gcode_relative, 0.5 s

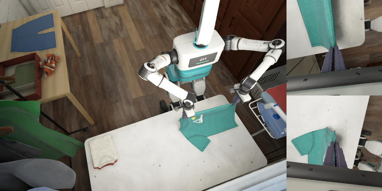R 437 -224 903, 0 0 -100, -100 0 0, 4. L 438 158 903, -1 0 -100, -100 0 1, 5. Base. Camera 899 -561 2115, -51 7 -86, 26 96 -7

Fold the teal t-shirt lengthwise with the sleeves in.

T1 G91 G1 X-7.6 Y-0.5 Z58.0 A0.0 B0.0 C0.0 S0.0
T2 G91 G1 X-7.3 Y-0.4 Z59.2 A0.0 B0.0 C0.0 S6.6
